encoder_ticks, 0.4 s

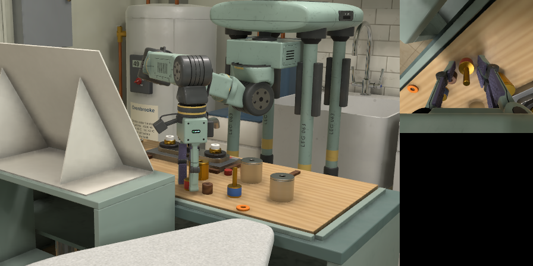R joints 25 108 -90 82 -73 93 98, 773 175 35, 0 0 -100, -64 -77 0, 47. Torso joints 573. Camera 1732 893 412, -79 -57 -22, -59 81 2
2328,3274,1029,2979,1223,3103,3158,47,573

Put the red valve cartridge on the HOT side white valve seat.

2328,3274,1029,2979,1223,3103,3158,20,573
